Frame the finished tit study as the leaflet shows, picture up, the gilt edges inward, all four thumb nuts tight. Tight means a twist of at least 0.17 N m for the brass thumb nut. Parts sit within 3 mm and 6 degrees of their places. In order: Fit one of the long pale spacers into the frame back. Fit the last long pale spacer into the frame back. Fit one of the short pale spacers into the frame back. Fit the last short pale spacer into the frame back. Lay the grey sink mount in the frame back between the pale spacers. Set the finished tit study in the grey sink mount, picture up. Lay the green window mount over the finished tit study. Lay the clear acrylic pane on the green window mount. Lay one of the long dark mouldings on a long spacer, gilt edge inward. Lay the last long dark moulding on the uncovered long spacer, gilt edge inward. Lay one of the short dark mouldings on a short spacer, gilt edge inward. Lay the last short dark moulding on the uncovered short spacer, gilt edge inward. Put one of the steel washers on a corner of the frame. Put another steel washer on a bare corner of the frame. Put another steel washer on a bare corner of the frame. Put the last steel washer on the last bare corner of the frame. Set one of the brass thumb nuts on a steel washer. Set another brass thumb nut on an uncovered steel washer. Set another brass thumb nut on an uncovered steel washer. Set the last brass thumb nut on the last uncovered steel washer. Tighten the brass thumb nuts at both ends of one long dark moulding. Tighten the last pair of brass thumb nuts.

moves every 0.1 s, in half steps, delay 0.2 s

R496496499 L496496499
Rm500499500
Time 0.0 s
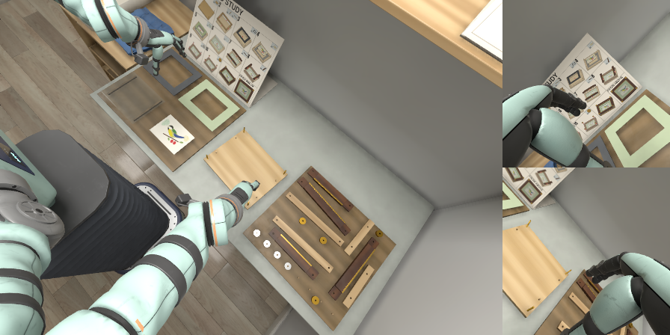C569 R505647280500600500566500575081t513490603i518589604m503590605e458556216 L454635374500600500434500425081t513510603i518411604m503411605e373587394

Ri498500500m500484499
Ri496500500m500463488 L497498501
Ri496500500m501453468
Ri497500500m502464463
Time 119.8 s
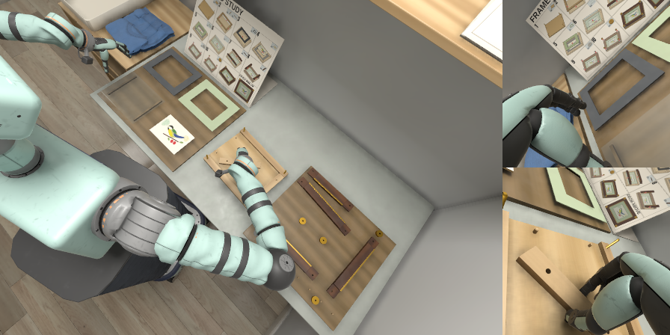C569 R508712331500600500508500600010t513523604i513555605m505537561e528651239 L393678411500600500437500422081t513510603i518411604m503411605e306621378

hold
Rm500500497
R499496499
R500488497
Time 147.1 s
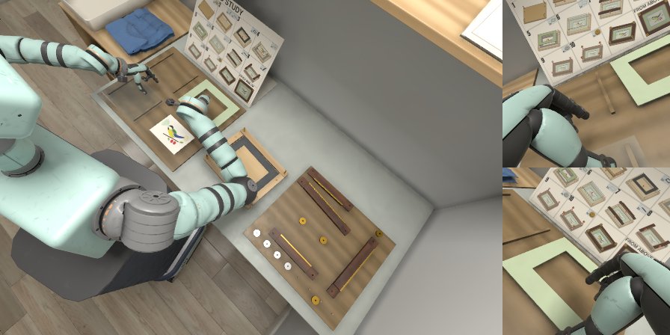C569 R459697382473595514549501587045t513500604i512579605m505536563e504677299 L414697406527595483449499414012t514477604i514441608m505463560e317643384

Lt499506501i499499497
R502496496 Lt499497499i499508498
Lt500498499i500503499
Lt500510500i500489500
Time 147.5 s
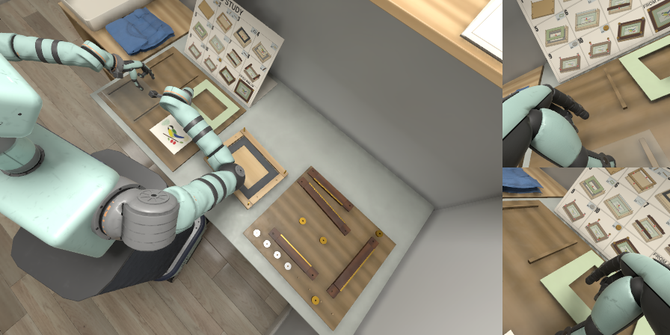C569 R452697385472595513547502588045t513500604i513579605m505536563e500677304 L413697406526595483449499414024t513486605i513436605m505464562e317643384

Lt500514500i500486500
R501498499 L503498497
R503498497
L503498497
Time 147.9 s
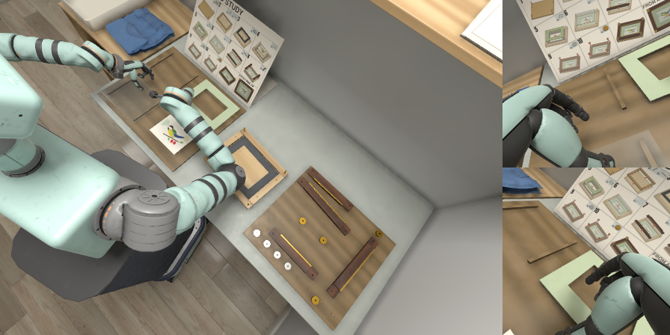C569 R452697385472595513547502588045t513500604i513579605m505536563e500677304 L414697406526595483449499414042t513498605i513423605m505464562e317643384

R502498496
hold
hold
B496501495
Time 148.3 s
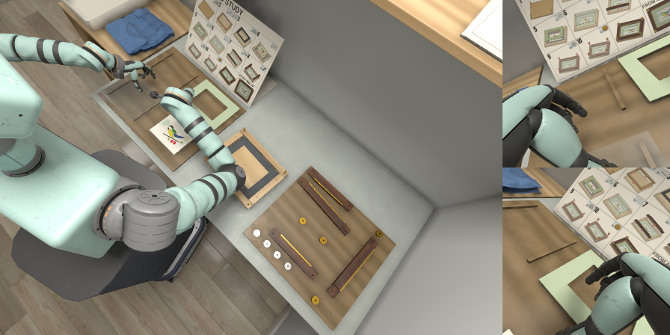C569 R452697385472595513547502588045t513500604i513579605m505536563e500677303 L414697406526595483449499414045t513500604i513422605m505464562e317643384

B485503482
B470505465
B458507450
B451509442
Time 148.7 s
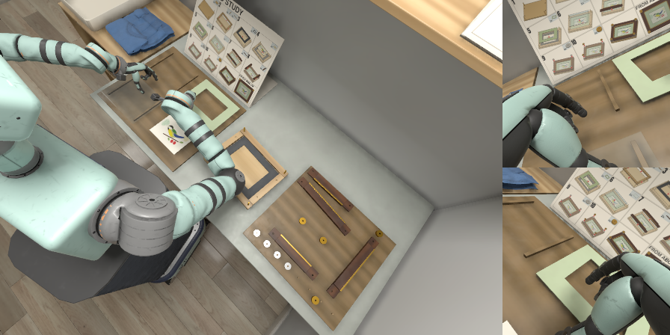C569 R455698375473595514553503585045t513500604i513579605m505536563e497677292 L418698399525595480443498418045t513500604i513422605m505464562e319643383

L497494492500500500500 B451509442
B458508450
B470506464
B485503482
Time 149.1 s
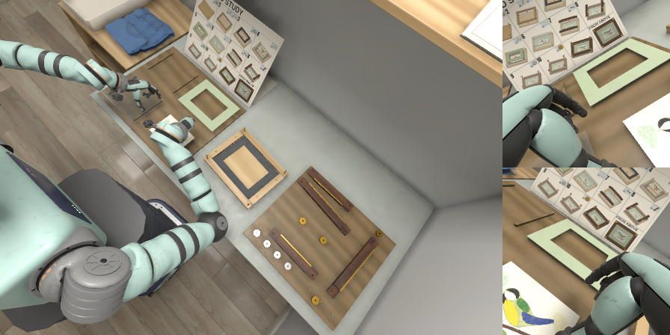C569 R455696350476595519565501576045t513500604i513579605m505536563e484677261 L422696379522595478432499427045t513500604i513422605m505464562e324643380

hold
hold
hold
hold
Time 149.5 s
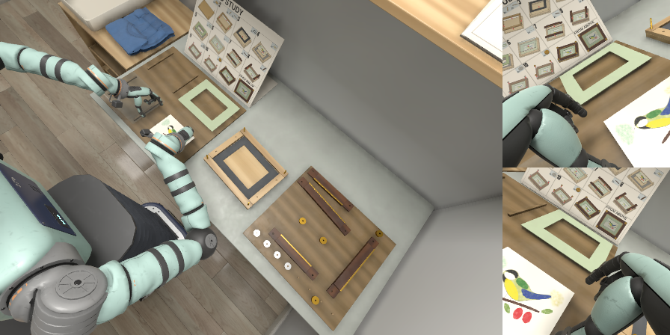C569 R456698347476595519567502574045t513500604i513579605m505536563e481677255 L424698377521595476429498429045t513500604i513422605m505464562e325644379

hold
hold
hold
hold
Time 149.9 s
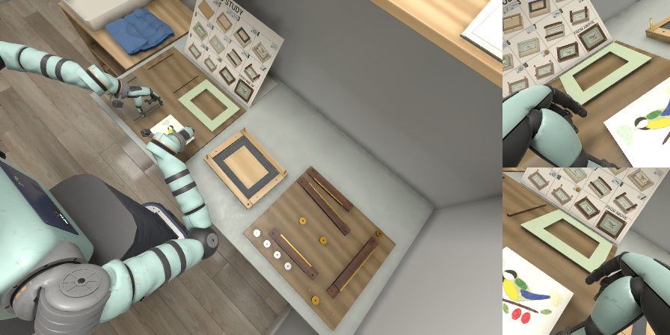C569 R455697346476595519567502574045t513500604i513579605m505536563e481677255 L423697376521595477429498429045t513500604i513422605m505464562e324643379

hold
R499520494 L500520493
R499544490 L500542488
R499552490 L503550488502500501500
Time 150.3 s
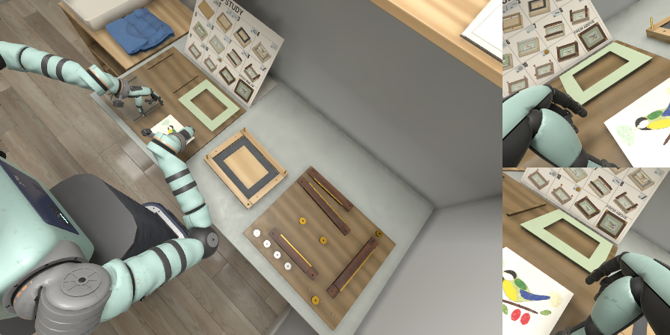C569 R455699346476595519567502574045t513500604i513579605m505536563e481678255 L424699376521595476429498429045t513500604i513422605m505464562e325645379

R500548493 L504548490
R500536496 L503536492
R500522496 L502522494
R499514497 L500512496
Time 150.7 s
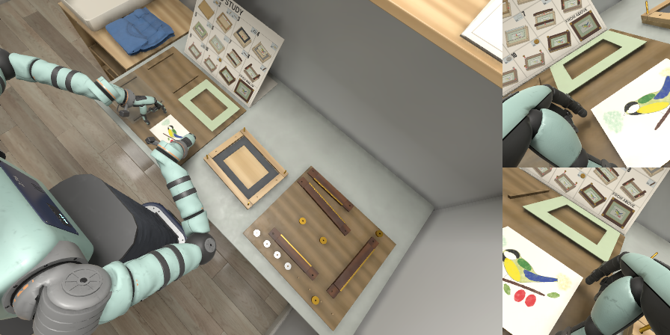C569 R455710345476595519567502574045t513500604i513579605m505536563e479681251 L424710375520595477429498429045t513500604i513422605m505464562e326652377

R498510499 L500510496
R496504500 L503506495
R494502501 L504502493
R495500504 L504498493
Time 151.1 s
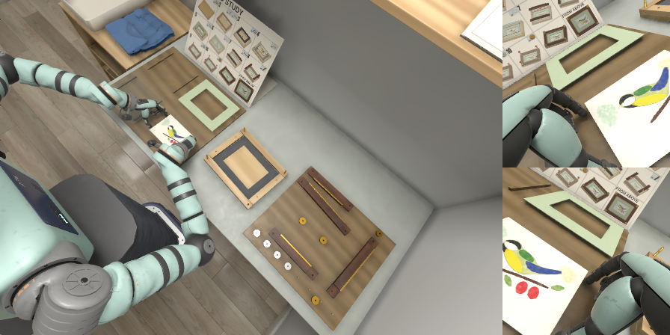C569 R455713346476595519567502574045t513500604i513579605m505536563e478682251 L425713374521595477429498429045t513500604i513422605m505464562e327655376

R495496504 L505496492
R494492501 L504494493
R496490500 L503490495
R497482498i502500500 L502482497
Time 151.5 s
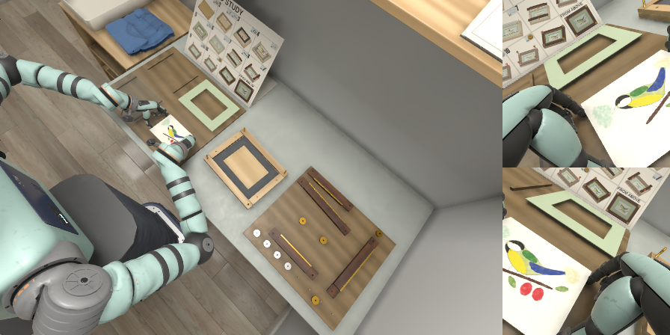C569 R454713346476595519568502574045t512500604i511579605m505536563e477682252 L426713373520595477429498429045t512500604i511421605m505464562e327655376

R497474498t502500500 L500474496i502500500
R498460499e511486512 L500460496
R497446501 L503446495t502500500
R498440499t502500500i502499501 L503440495i502500501
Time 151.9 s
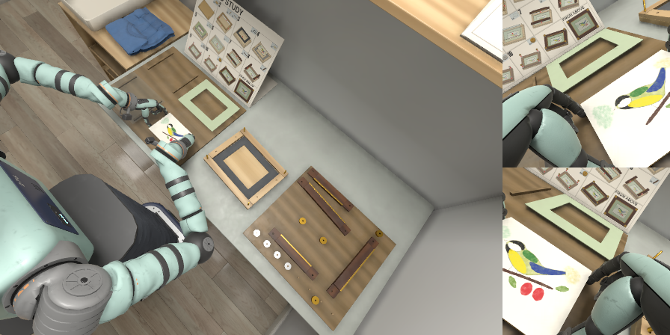C569 R454706346476595519568502574045t512500604i512579605m505536563e478681253 L426707373520595477430498429045t512500604i512421605m505464562e327652377

R497444498 L500442496
R496464500i503499501 L500464496i503500501
Rt503500500 L503484495t503500500
hold
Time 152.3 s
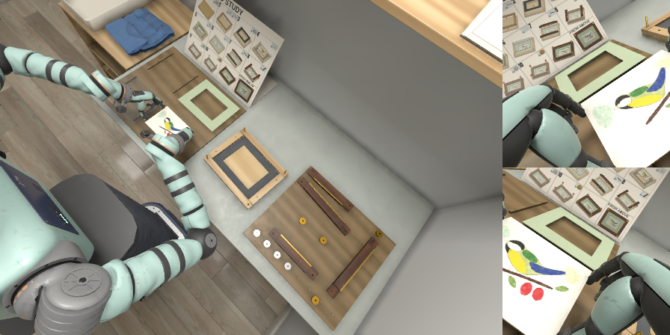C569 R454698346476595519568502574045t512500604i512579606m505536563e480678256 L425698374520595477430498429045t512500604i512421606m505464562e327646379

Lt503500501
R499496497i503499500 L504496493i503501500
R510494492 L515496488
R523496486 L531496482t501495501i501503501
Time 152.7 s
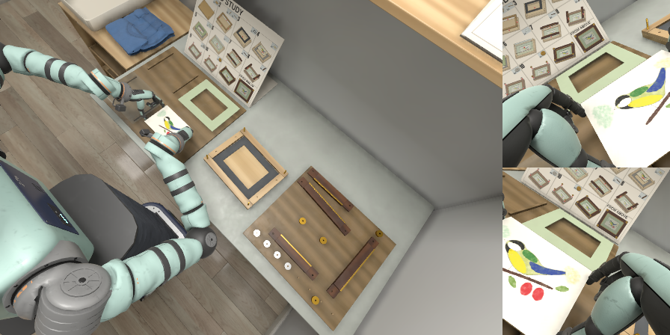C569 R455698346476595519568502573045t512500604i512579606m505536563e480678255 L426698374520595477430498429045t512500605i512421606m505464562e327646379

R546496477500500500500 L555496473500504500500t501487500i501510501m500500498
R564496467500502500500 L572496465t501480499i501518500m500500497
R570498464 L578496462501504498500t502476498i502523499
R572496465502502501500e535480449 L580496460t501488499i502515499m500500497e585520497
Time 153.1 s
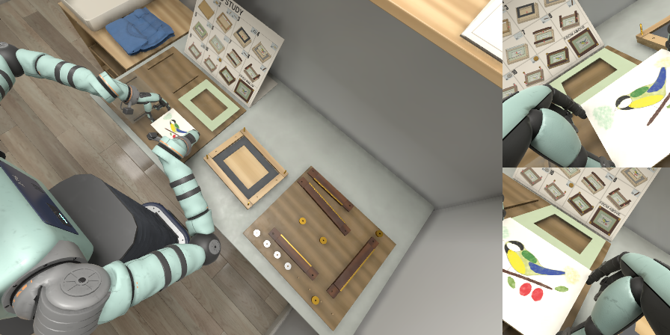C569 R464698342477595519569502573045t512499604i513578605m505536563e485677249 L436698369520595477429498430031t512490605i512429606m505463561e338651380

R570496464t503501500 L580496460500504500500t501501500i501501500m500500497
R570496464500502500500i501501500 L578494462t501510501i501492500
R572496465500502500500 L577494461501504498500t501513501i501489501m500500497
R572496465500502500500t504502501 L577496461t501511500i501490500
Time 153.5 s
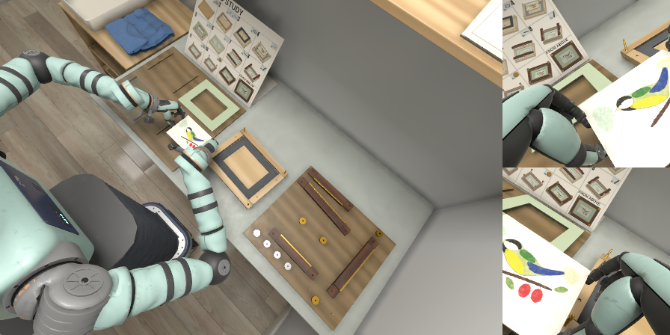C569 R482698333477595520570502572045t513500604i513578605m505536563e491673237 L455698361519595477427498431022t512484605i512436606m505463557e356655379

R570496464500502500500 L578496462499504497500t501509500i501492500
R570496464500502500500 L578496462t501507500i501494500
R570496464502502501500t502501500 L577496464501504498500t501506500i501495500m500500502
R570496464503502499500 L577494464m500500503
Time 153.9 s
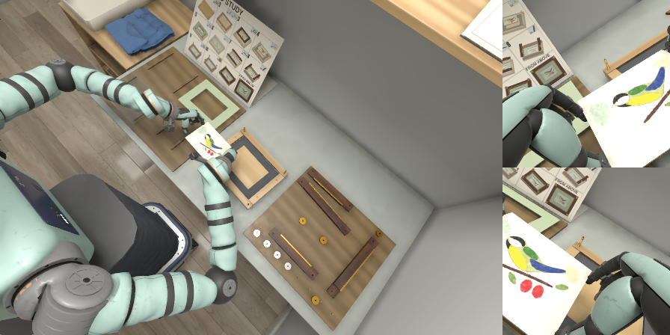C569 R499698325477595520571502570044t514501605i513579605m505536563e495669227 L472698354519595476426498433036t511494605i512427606m505463555e372657373

R571496467501502498500t501501499 L576494463501504498500t502504500i501497500m500500503
R571496467500502500500i501499500 L576496463m500500503
R569498466500504500500t500500499 L576498463i501498500
R566500466 L572500465500504500500m500500502
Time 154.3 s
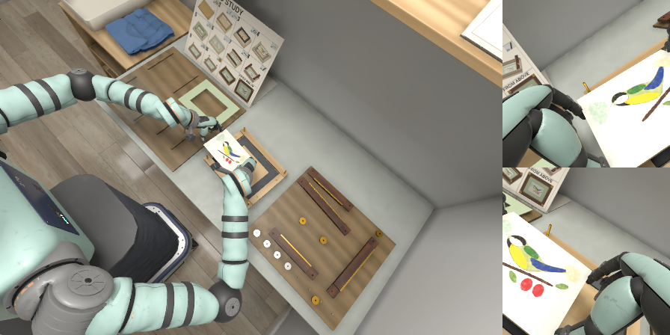C569 R513698319477595521572502569044t514502604i513579605m505536563e498664219 L486698348518595476425498434041t511497605i512424606m505464558e388656365

R552514474 L556514472t502499500i501501500
R534528484 L536528480t502497500i501503500m500500499
R514536492t502501501i502499501 L518536490t501496500m500500498e519506474
R501538498 L505538496t501499500i501501500e509508482
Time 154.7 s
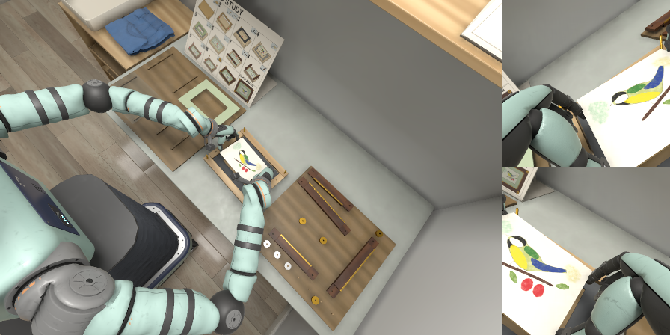C569 R525702313477595521573502568044t514501603i512579605m505536563e498663216 L499702342517595476423497436040t512497605i512425606m505464560e400656355

R494524501i502498501 L499522497499500497500t501501500i501499500
Rt502501500 L498504496i501498500
Rt502501500 Lt502502500i501498500
Lt502502500i501498500m500500501
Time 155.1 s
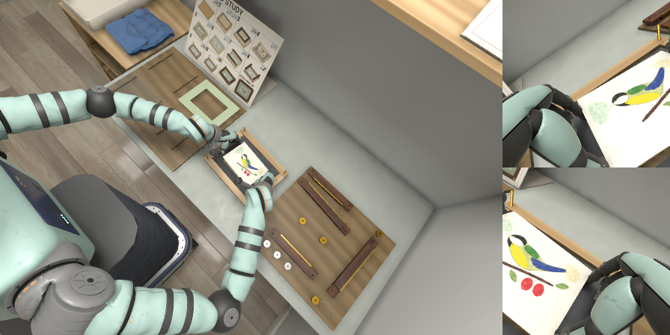C569 R526708312478595521573502568043t515502604i513579606m505536563e497665216 L500707342518595475424498436039t511496605i512425606m505464558e401657353

R496496502 L498498496i501498500
R496502502 L498504496m500500502
R493508503 L496508495i501498500
R493508503 L496508495
R494506501i502499500 L498508496m500500501
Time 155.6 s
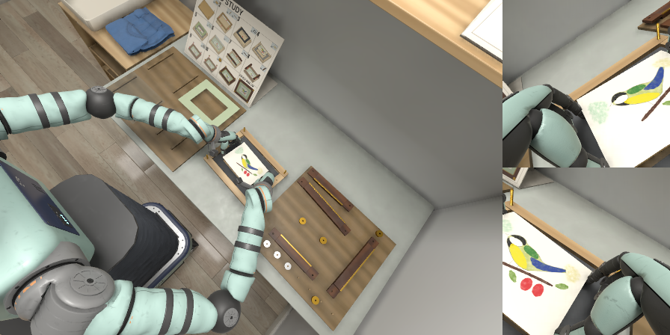C569 R526709312478595521573502568043t515502604i513579606m505536563e496666216 L500709342518595475424498436041t511498605i512424606m505464560e400658353

R496504500 L497506498
R496502500 L496502500
R498498499 L494500501t501501500
R500496496i501499500 L493498503
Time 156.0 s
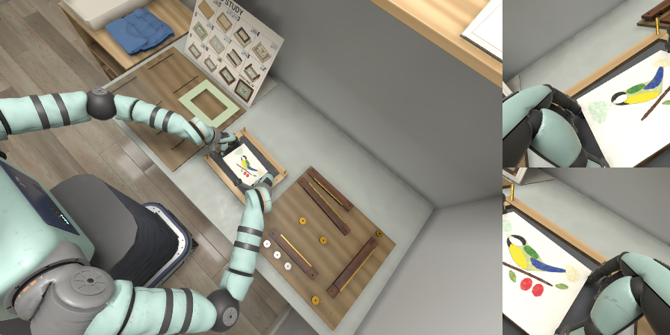C569 R526711312478595521573502568043t516502604i513578605m505536563e496667216 L499711342518595475424498436042t512498605i512423606m505464561e400659352

R500496496t499499501 L492498505
R502496497t497498501 L491496506
R503492495t497498500i499501500 L491492506500498500500t501501500i500499500m500500502
R500488496i498501500 L493488503
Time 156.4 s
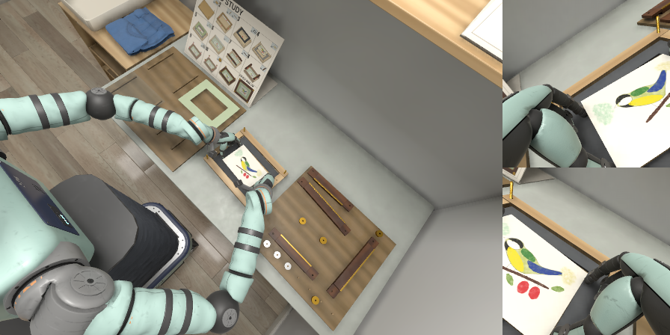C569 R527711311477595521573502568043t515501605i514577605m505536563e496667215 L498711343518595475423498436043t512499605i513422606m505464561e399659353

R499488497 Lm500500501
Rt499500500 Lt500501500
L497496501
hold
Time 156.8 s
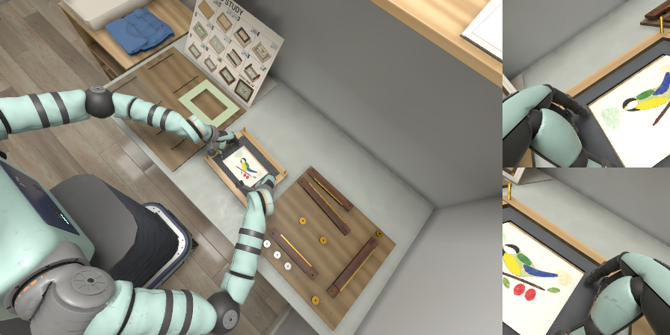C569 R527709311478595521573502568045t513500605i512578605m505536563e496666214 L498710343519595476424498435045t513500605i513422606m505464562e399659354

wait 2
R496496500 L496496500
R494496501 L494496501
L494496501
R496496500
hold
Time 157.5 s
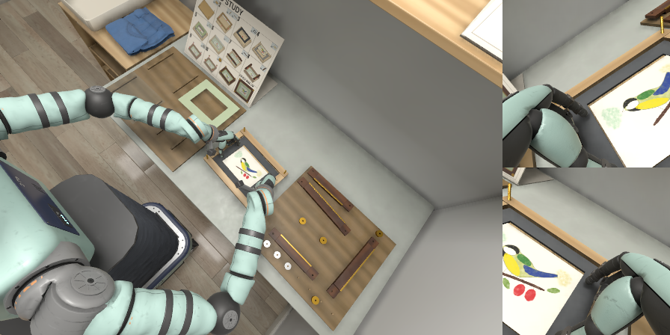C569 R527709311478595521573502568045t513500605i512578605m505536563e496666215 L498710344519595476424498435045t513500605i513422606m505464562e398659354

hold
R487492501502500497500 L496490491502500497500
R476488504506502494500 L498486480504500493500
R461490506509506489500 L498490466508498491500
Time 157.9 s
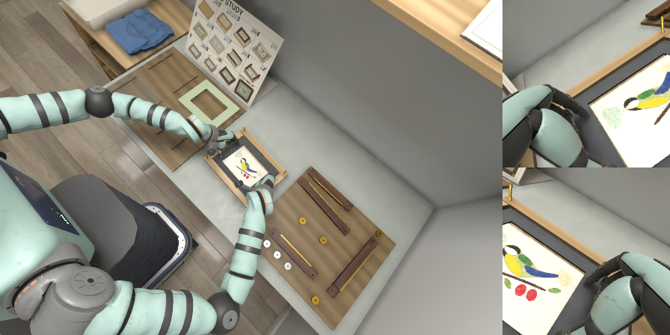C569 R526709311479595522573501568045t513500605i512578605m505536563e496666214 L498709343520595476424499435045t513500605i513422606m505464562e398659355

R454496506510506488500 L497496456510496488500
R465500504508504491500 L498502466509496489500
R482504503505502496500 L499504483
R495504504 L500504496501500498500
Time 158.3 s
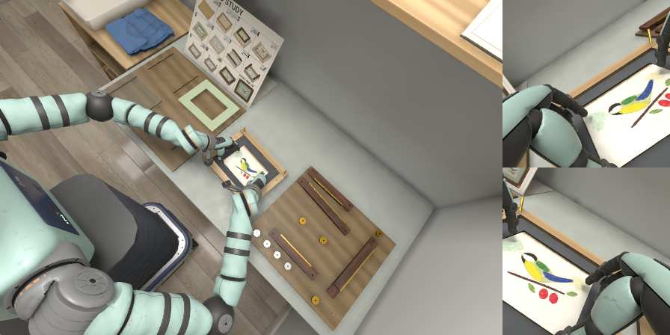C569 R518709312487595529575491565045t513500605i512578605m505536563e492671211 L498708335527595483426509434045t513500605i513422606m505464562e398662352

R500502504 L501502503
R502498504 L502500504
R505496503 L504498505
R502496504 L502496504
